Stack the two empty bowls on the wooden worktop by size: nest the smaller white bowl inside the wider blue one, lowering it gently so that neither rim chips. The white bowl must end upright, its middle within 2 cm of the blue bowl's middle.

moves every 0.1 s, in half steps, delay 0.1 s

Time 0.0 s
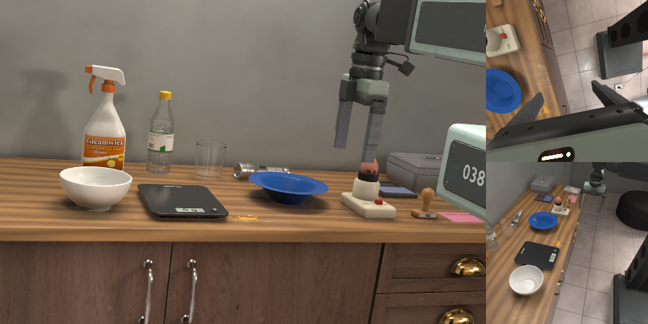C513 R565564565500600499530500405110e569497541

hold
R500504500
R500516500e500516500
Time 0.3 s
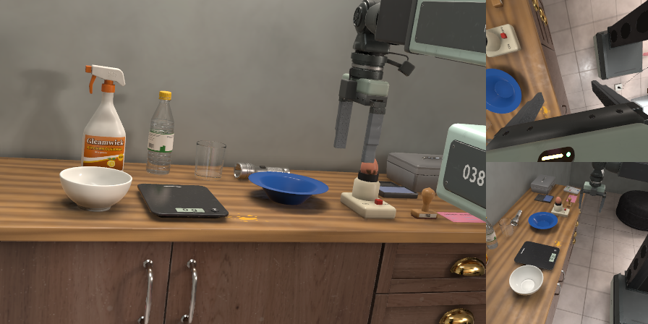C513 R565564565500600499530500405110e569497541

R500532500e500532500
R500546500e500540500
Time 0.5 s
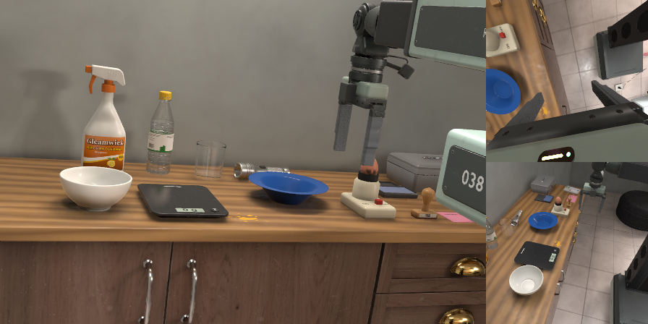C513 R565566565500600499530500405110e569498541

R500556500e500544500
R500556500e500544500
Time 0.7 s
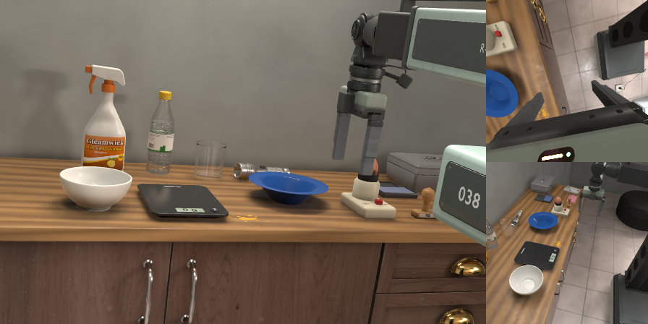C513 R565571565500600499530500405110e569503541

R500554500e500544500
R500556500e500542500
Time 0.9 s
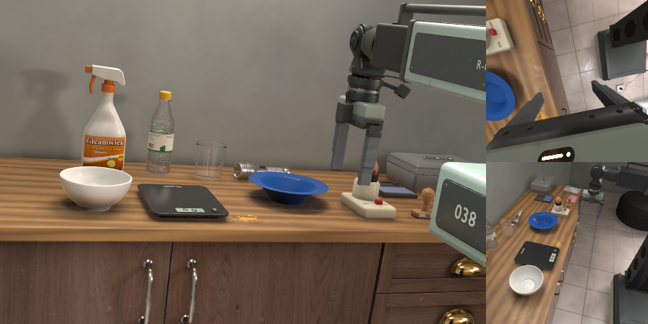C513 R565576565500600499530500405110e569508541

R500554500e500542500
R500552500e500542500
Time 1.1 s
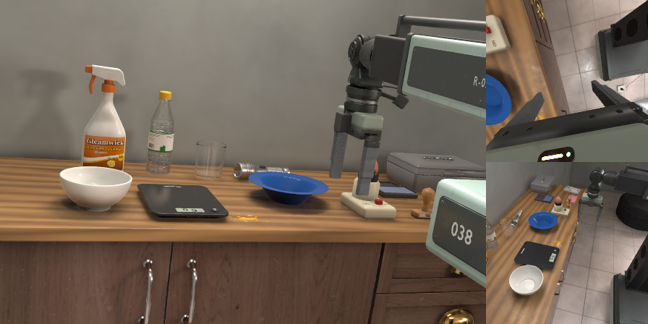C513 R565581565500600499530500405110e569513541

R500542500e500542500
R500526500e500526500
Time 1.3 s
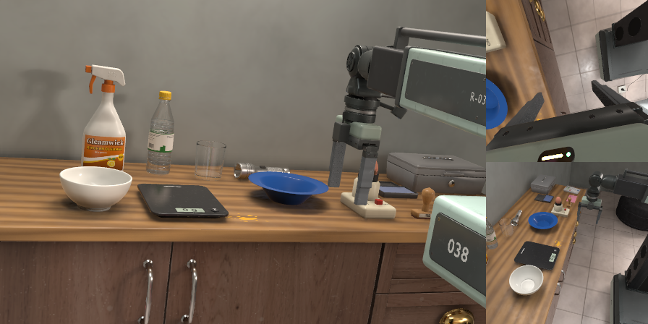C513 R565586565500600499530500405110e569518541

hold
hold
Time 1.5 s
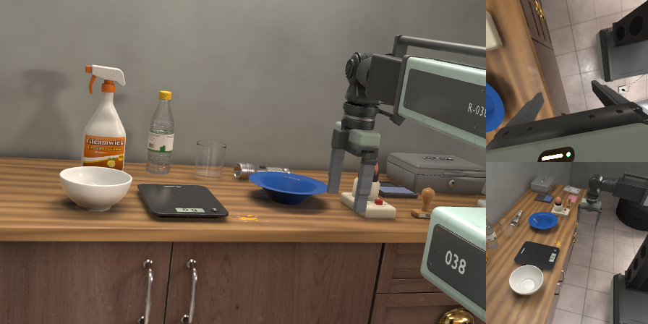C513 R565589565500600499530500405110e569522541

hold
hold
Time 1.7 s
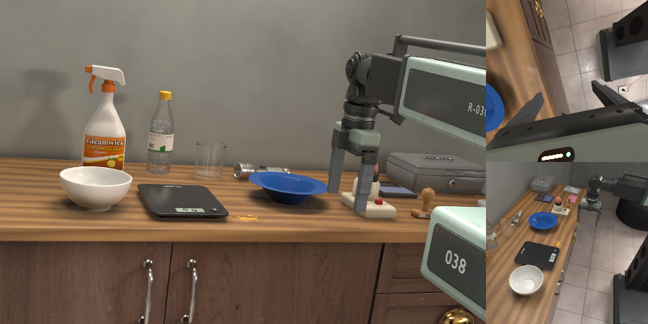C513 R565589565500600499530500405110e569522541

R483500499
R461500498502500501494
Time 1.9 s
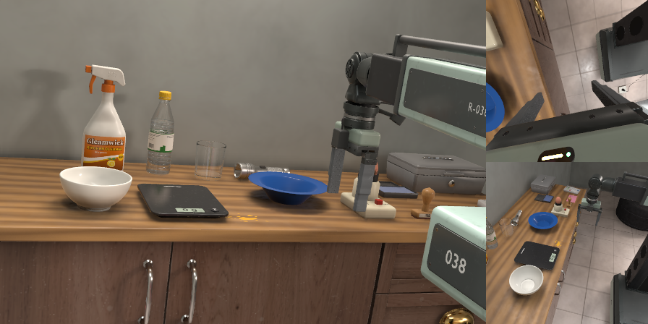C513 R565588565500600499530500405110e569521541

R440500499504500501500
R426498498506500502489
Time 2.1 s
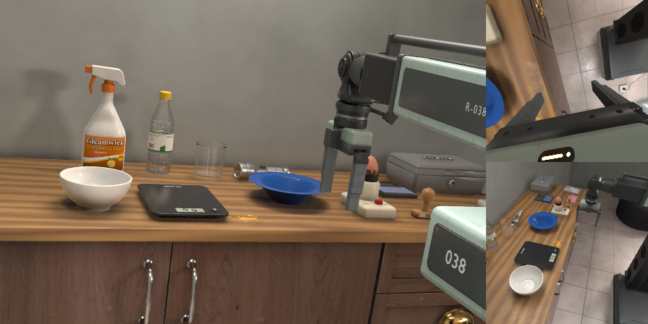C513 R560589565500600500530501405110e566521541

R411498498508500503500
R403500499508500503484
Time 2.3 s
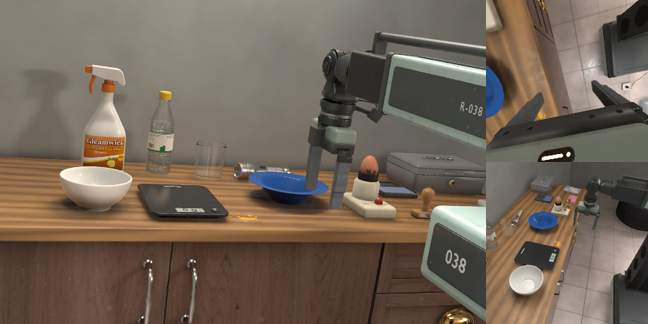C513 R551588565499600503530503405101e559521539

R400500499506500502500
R400498499508500503494
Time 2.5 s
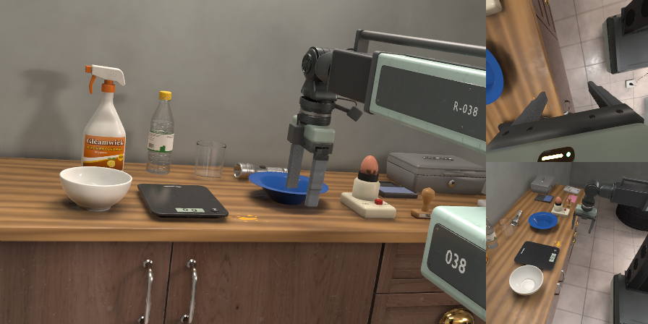C513 R540588565499600506530506405094e550521538

R398496498508500503500
R398498498508500503495
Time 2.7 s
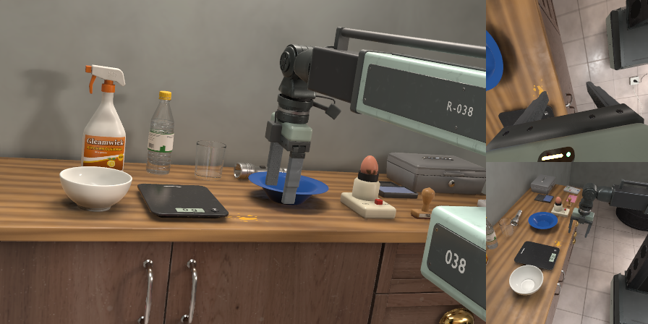C513 R528588565498600509530509405088e541521536

R400498499508500503500
R401496497506500505495
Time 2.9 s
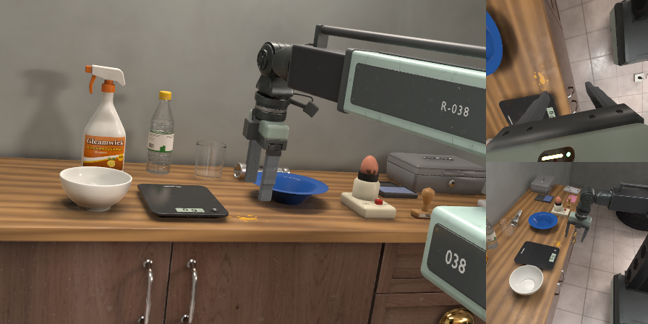C513 R517588565497599511529512405083e532521535

R400496499506498505500
R400498499508498503495
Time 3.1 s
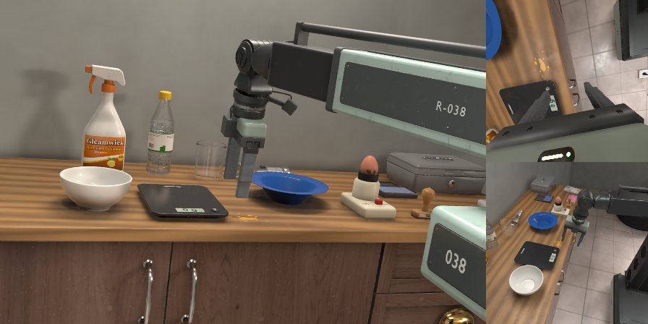C513 R506588564496599514529514405078e523521533

R400498499508500503500
R401496497508500503495
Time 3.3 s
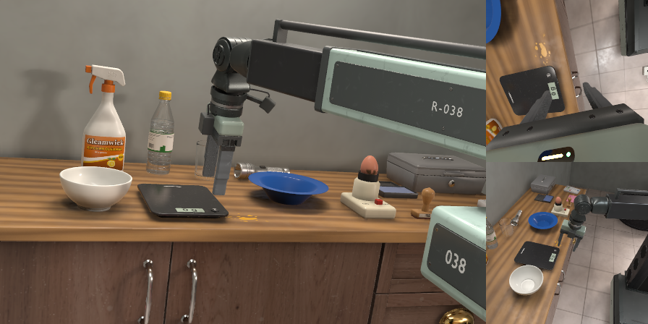C513 R495588564495598517530517406073e513521532

R401494497508500503500
R400494499508500503494
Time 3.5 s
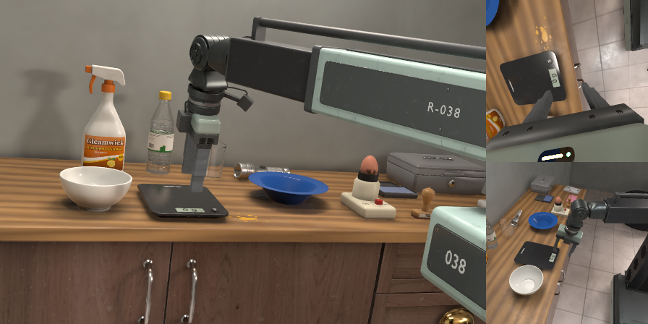C513 R484587564495598519530520407068e504522531

R400496499506500505500
R400496496506498505495
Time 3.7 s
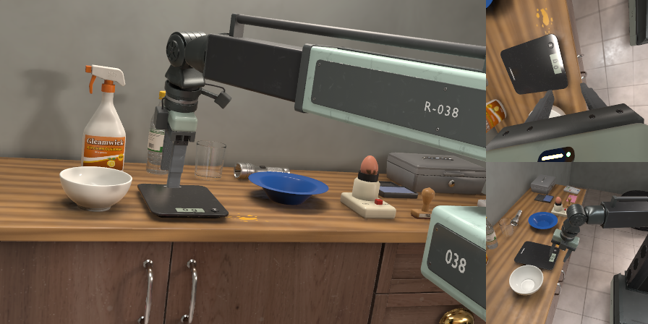C513 R473587564494597522529523407062e494521530

R400496496508498503500
R403494499508500503497
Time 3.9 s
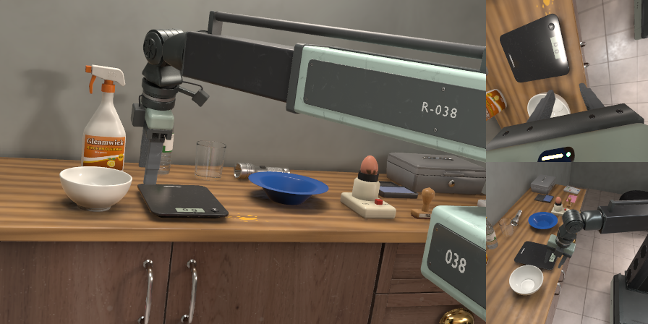C513 R461586564493597524529526408057e485521529

R413494499508500503500
R428496498
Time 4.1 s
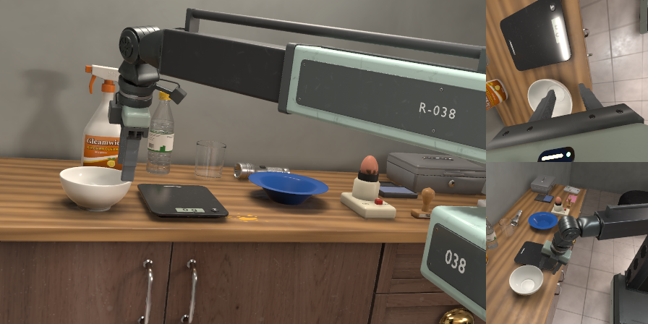C513 R451586564492596527529528409054e475521528

R448498498503500502500
R466498499503500502500
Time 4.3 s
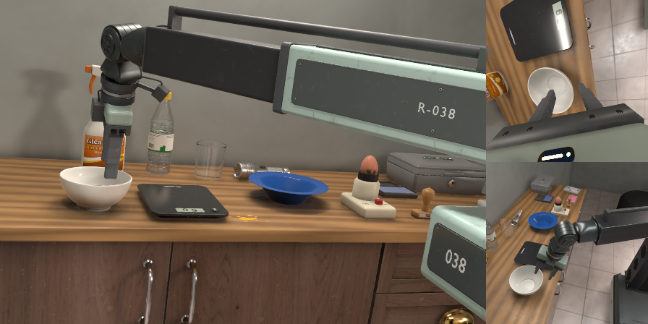C513 R443585564492596528529530409054e468521527

R483498499
R494500501502500501497
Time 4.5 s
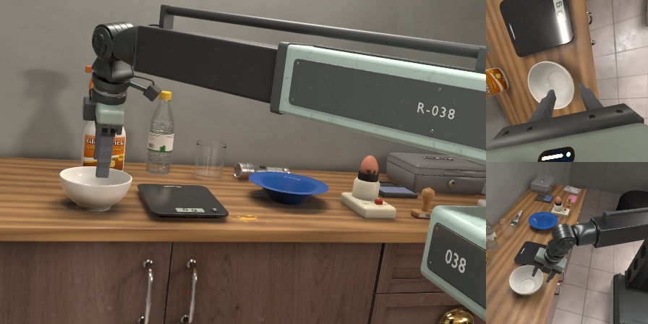C513 R441585564491595529529531409054e464521526

R500500500502500501497
hold
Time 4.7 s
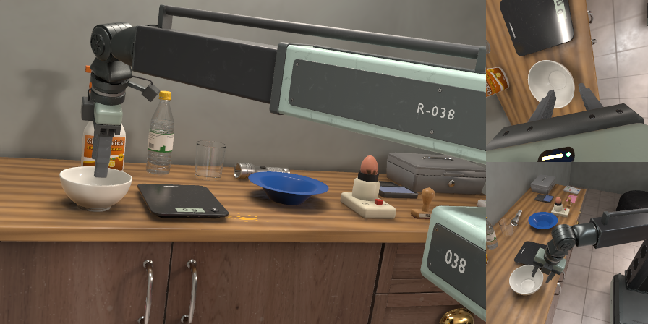C513 R440585564491595530529531409054e464521526

hold
R500500500498500499497
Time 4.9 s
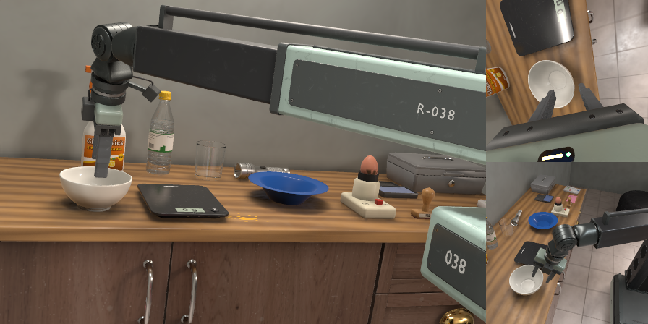C513 R440585564491595530529532410051e464522526

hold
hold
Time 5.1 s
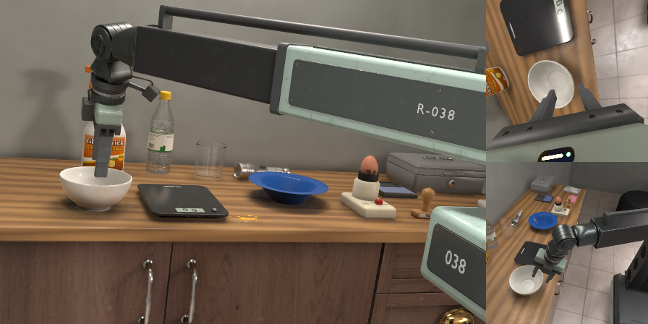C513 R440585564491595530529531409051e464522526

R500500500
R500508500e500510500
R500526500e501526498
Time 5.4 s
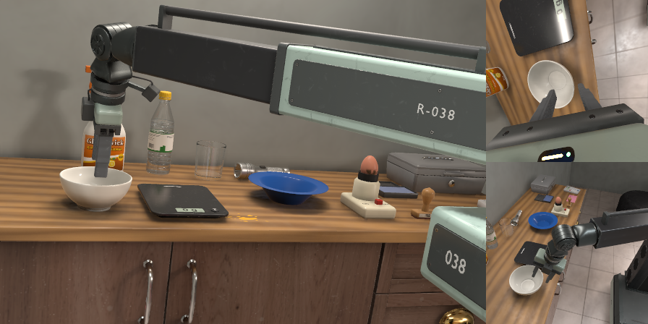C513 R440585564491595530529531409051e464522526

R500542500e502540501
R500550500e500544503
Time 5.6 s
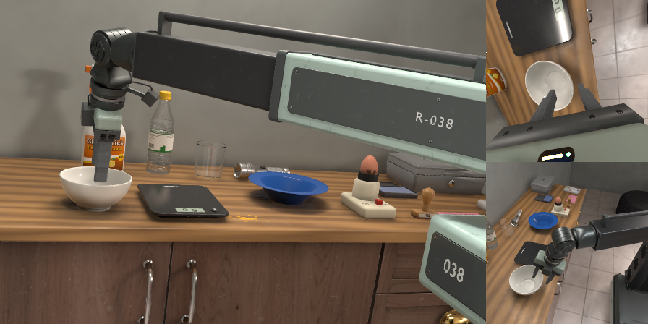C513 R440589564491595530529531409051e464524526

R500548500e500544503
R500540500e502542497
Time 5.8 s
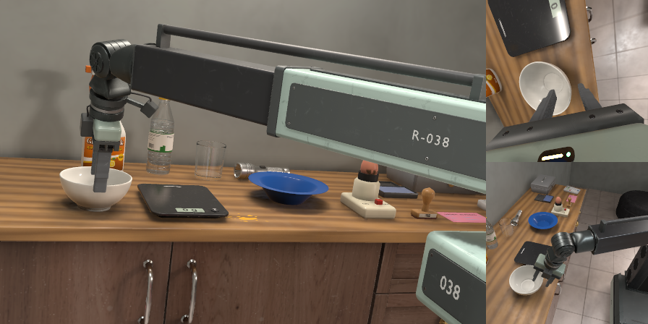C513 R440594564491595529529530409051e464529526

R500526500e502526497
hold
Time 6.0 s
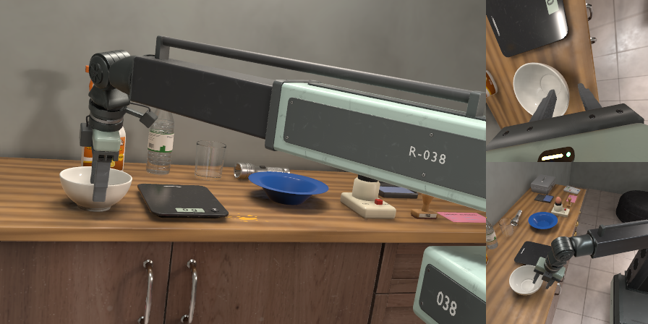C513 R440599564491595530529531409051e464534526

R500498500
hold
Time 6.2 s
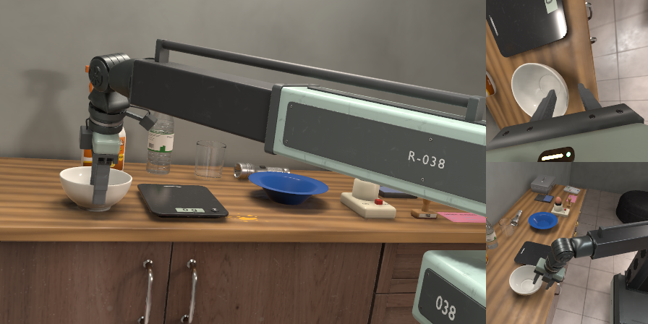C513 R440599564491595530529531409051e464535526

hold
R503498500500500500479
R504498501500500500460
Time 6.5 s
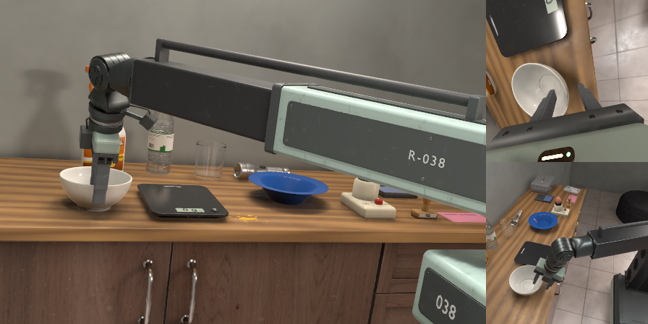C513 R440599564491595530529531409051e464535526

R503500502500500500460
R502500501500500500460
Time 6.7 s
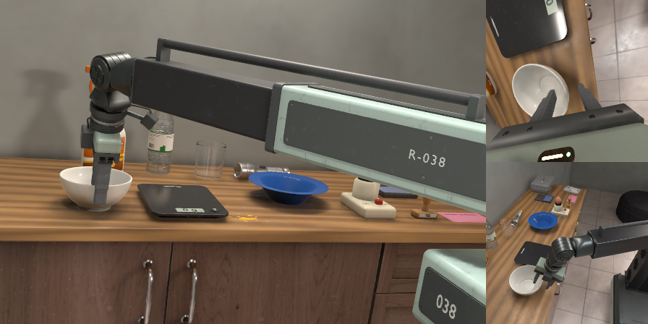C513 R441599564491595530529531409051e464535526

hold
R500500500502500501469
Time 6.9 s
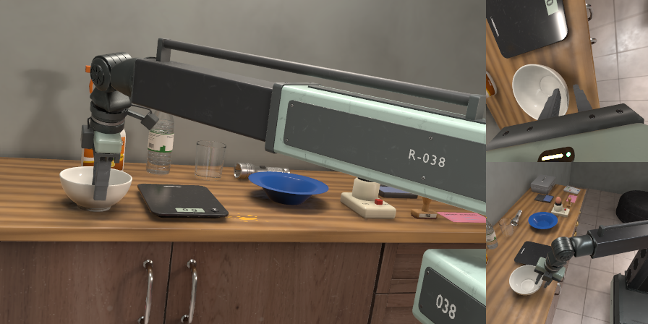C513 R441599564491595529529531409016e464535526

hold
hold
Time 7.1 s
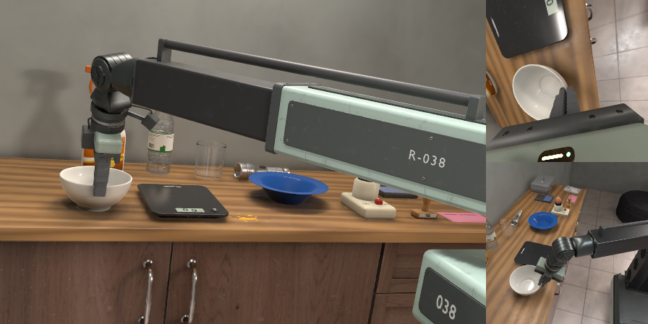C513 R441599564491595530529532409004e465535526

hold
R500496500
R500484500e499482502
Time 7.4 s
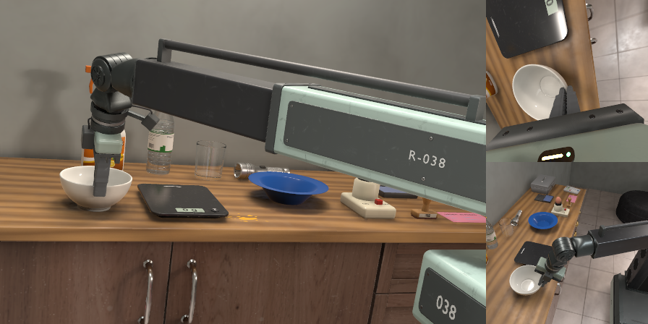C513 R441599564491595530529531409004e465535526

R500464500500500500500e500468500
R500450500e501458496
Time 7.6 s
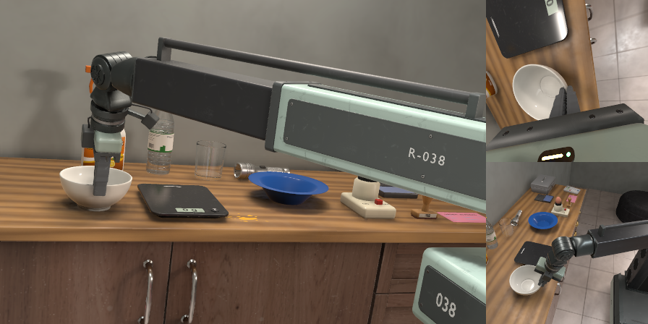C513 R441598564491595529529531409004e465534526

R500442500e503456490
R500440500e504456488
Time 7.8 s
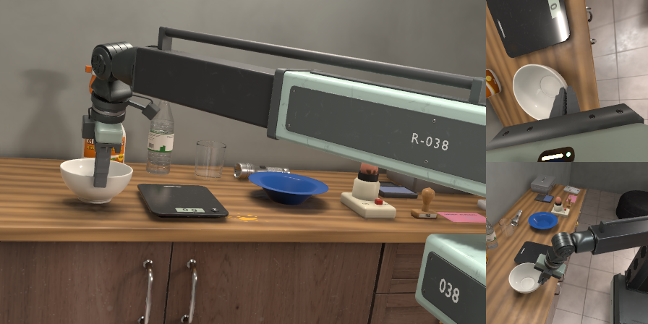C513 R441593564491595529529531409004e465529526

R500444500e503458492
R500456500e499458504
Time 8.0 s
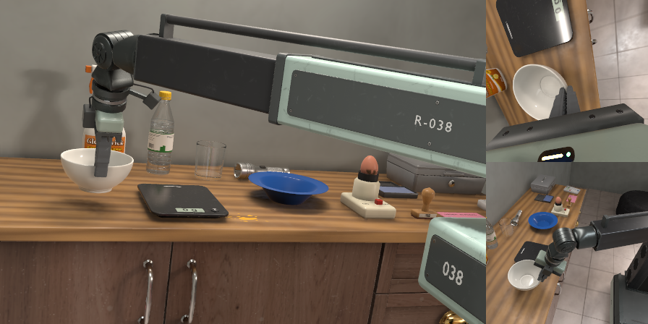C513 R441587564490595531528532410004e465524525

R500474500500500500500
hold
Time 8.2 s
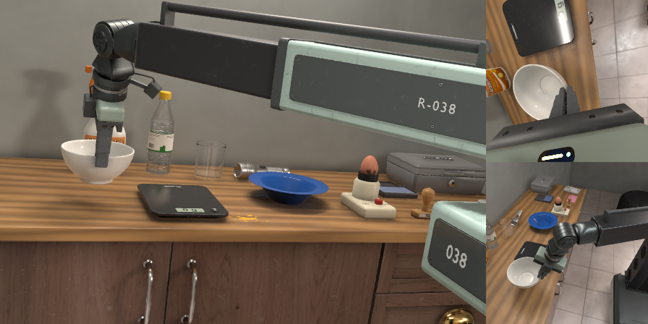C513 R441583564491595529529531409004e465519526

hold
hold
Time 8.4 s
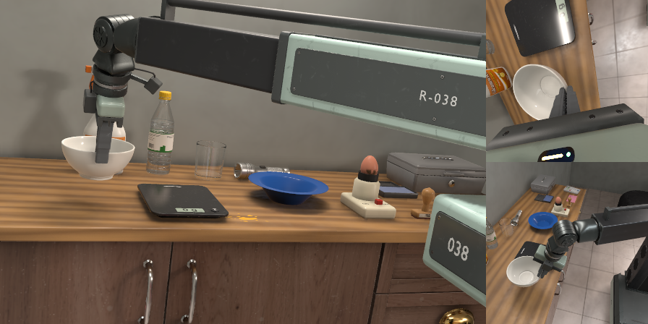C513 R441582564491595530529531409004e465518526

hold
R517498508
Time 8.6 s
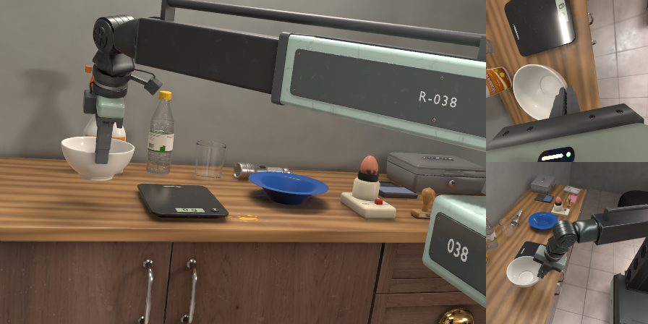C513 R441582564491595530529531409004e465518526

R537498518
R557496528
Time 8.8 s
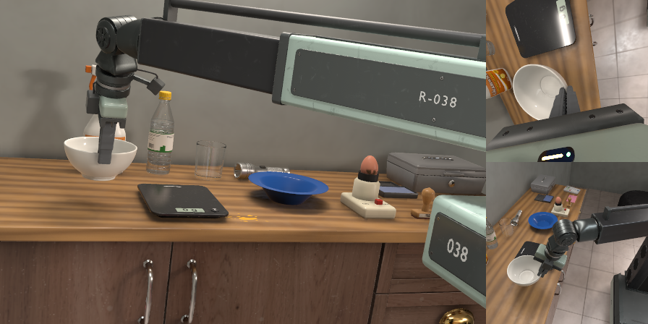C513 R443582565491595530529531409004e466518526

R570496536
R583498543
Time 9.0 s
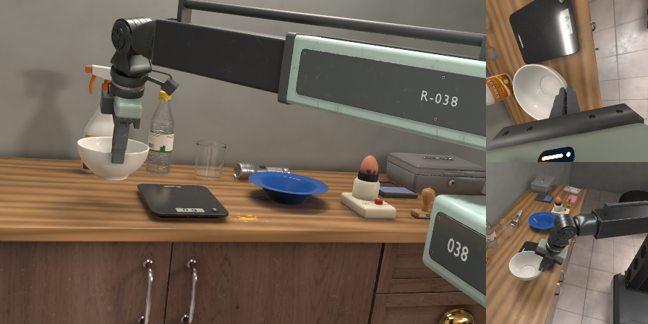C513 R450582568490595530529531409004e471518529

R594498549
R595498550
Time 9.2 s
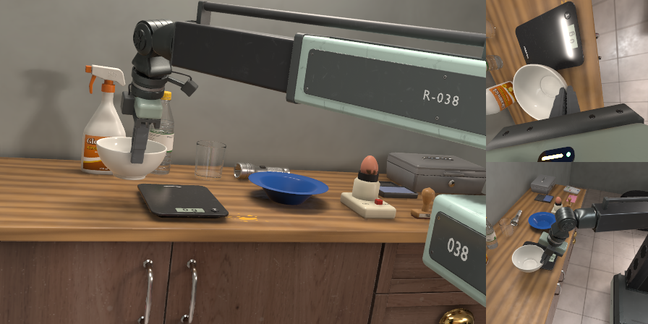C513 R460582574490595530529531409004e480518533

R595498550
R595498550
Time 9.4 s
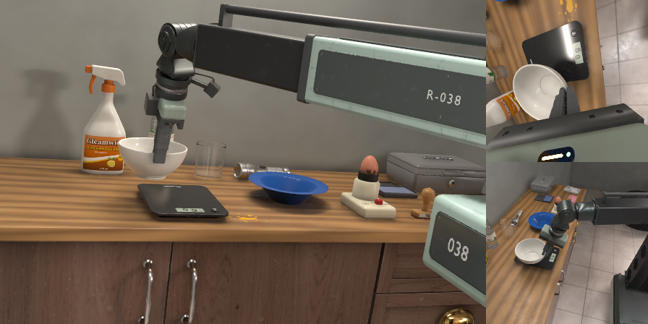C513 R470582579490595530529531409004e489518538

R595498550
R594498549
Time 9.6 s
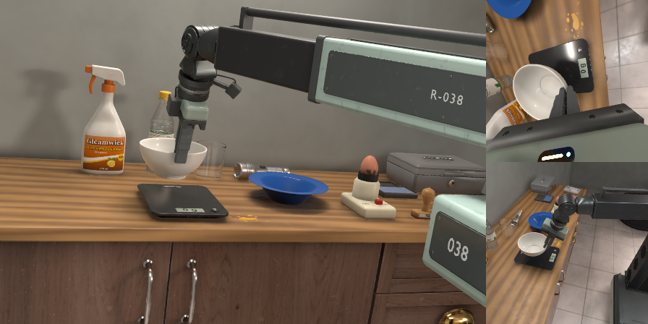C513 R481582585490595530529531409004e498518542

R594498549
R595498550
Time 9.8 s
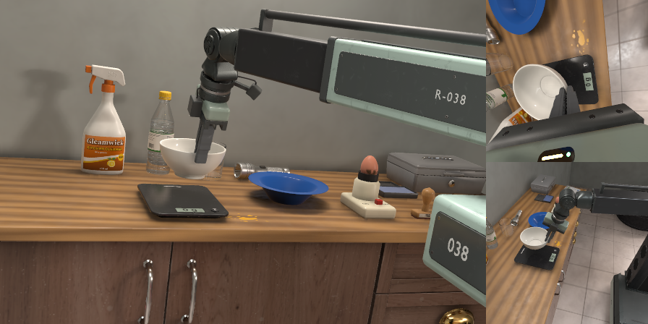C513 R491582590490595530529531409004e508518547

R595498550
R595498550
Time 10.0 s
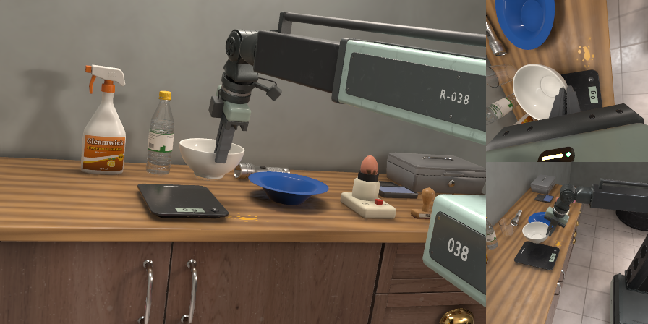C513 R502582596490595529529531409004e517518552

R596498549
R595498547
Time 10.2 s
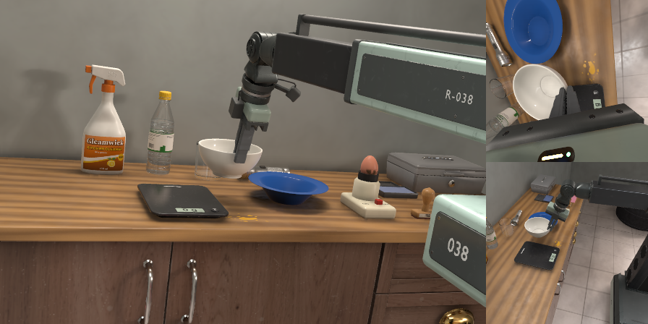C513 R513582601490595530529531409004e526518557

R594498549
R595498550
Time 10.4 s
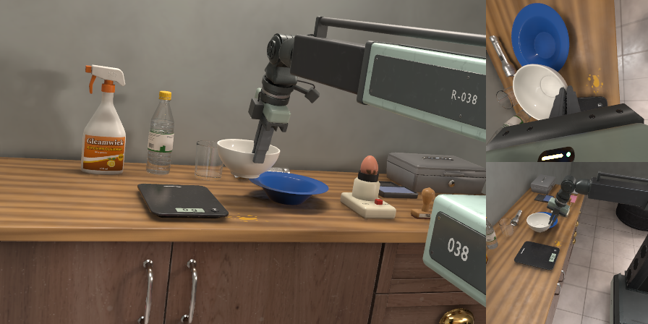C513 R523582606490595529529531409004e535518562

R594498549
R581498542
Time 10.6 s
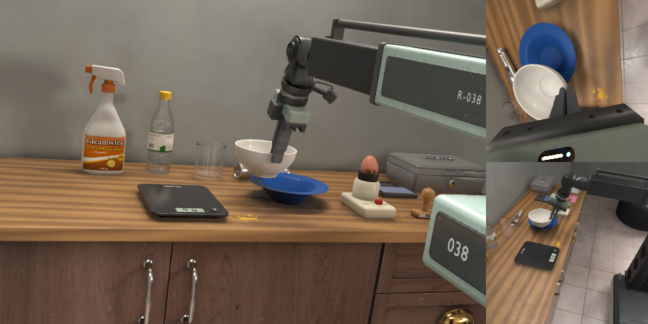C513 R534582612490595529529531409004e544518567

R567498534
R549498525
